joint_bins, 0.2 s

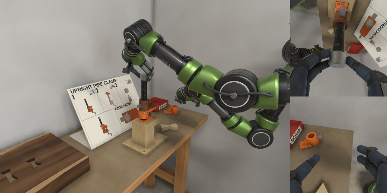R joints 8 9 123 -44 -89 152, 462 -455 145, -28 -72 -63, -95 31 7, 74, tips 0 -46 145, 12 45 147, -12 45 147. L joints -26 72 47 30 -76 -163, 695 -241 338, -29 -54 -79, 88 -47 0, 26, tips 0 21 144, 12 -23 146, -12 -21 146. Torso joints 495. Base. Camera 611 558 528, 9 -94 -33, -100 -10 1

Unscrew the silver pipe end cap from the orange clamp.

128 128 128 128 128 128 151 128 128 128 128 128 128 128 128 128 119 109 171 78 120 184 23 128 128 128 128 129 128 128 129 128 128 128 128 128
